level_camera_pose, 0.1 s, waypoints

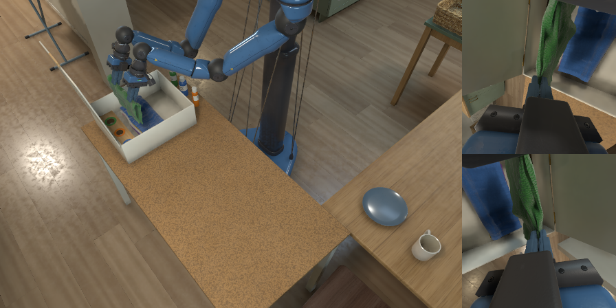R -550 1131 1253, -36 88 -30, -68 -47 -56, 7. L -461 1131 1142, -36 88 -30, 68 47 56, 7. Base. Camera 1408, -2 81 59, 100 2 0
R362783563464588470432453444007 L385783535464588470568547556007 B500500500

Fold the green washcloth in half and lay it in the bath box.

R360783564463588470432453445005 L383783536464588470569547556005 B500501500
